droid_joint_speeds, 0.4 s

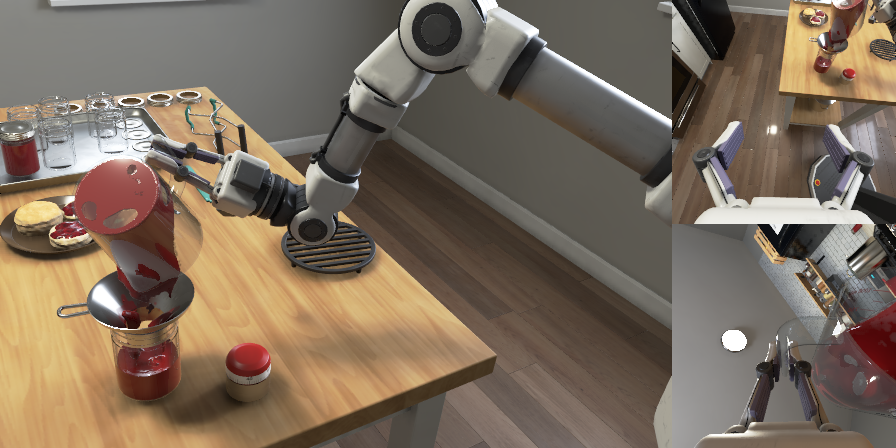R joints 116 13 94 -32 93 144, 749 -263 1237, 86 32 41, 0 79 -62, 9. L joints 165 35 124 44 -12 78, 545 268 1256, 58 -51 -64, -66 -75 0, 96. Torso joints 785. Camera 365 409 1596, 18 -84 -51, -96 -26 8

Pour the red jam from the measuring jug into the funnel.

[-0.04, 0.00, -0.01, 0.05, 0.04, 0.07, 1.00, 0.00, 0.00, 0.00, 0.00, 0.00, 0.00, 0.00, 0.000]
